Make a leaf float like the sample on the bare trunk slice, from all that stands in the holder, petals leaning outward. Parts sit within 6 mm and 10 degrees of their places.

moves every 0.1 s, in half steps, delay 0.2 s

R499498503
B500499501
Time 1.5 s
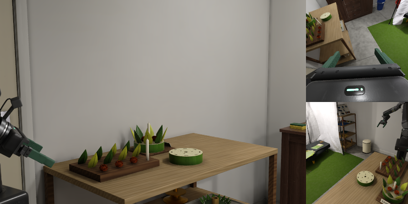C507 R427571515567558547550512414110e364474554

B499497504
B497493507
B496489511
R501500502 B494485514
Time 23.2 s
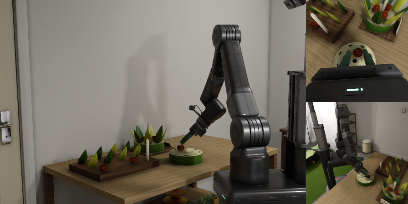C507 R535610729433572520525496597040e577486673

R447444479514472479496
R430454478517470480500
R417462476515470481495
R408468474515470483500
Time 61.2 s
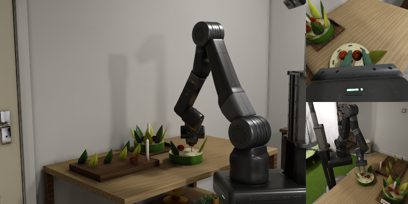C507 R546612729503564577600500496030e556484660

R500508500
R500508500
R501506497
hold
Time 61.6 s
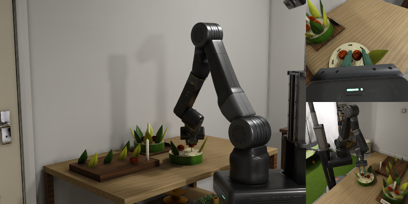C507 R546614729503564577600500496030e555485661

hold
hold
R500506500
R500514500
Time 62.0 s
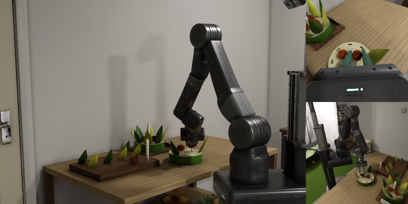C507 R546615729503564577600500496029e554485662

R499516498
R501514497
R501510497
hold
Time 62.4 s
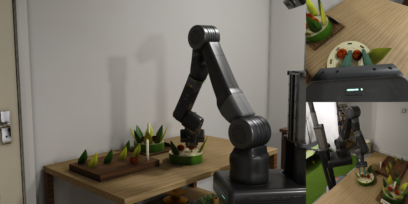C507 R546617729503564577600500496030e552487664

hold
R499498498
hold
R499498498501500502510
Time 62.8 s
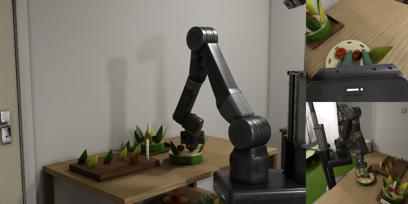C507 R546618729503564577600500496030e551488665

hold
hold
hold
R501498497
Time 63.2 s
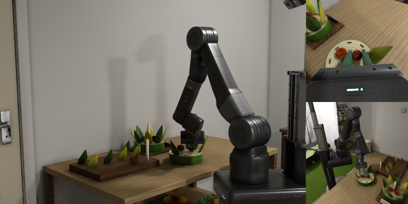C507 R546618729503564577600500496037e551488665

R501492491
R498484482
R492468469500498500500
R486454456503494501500
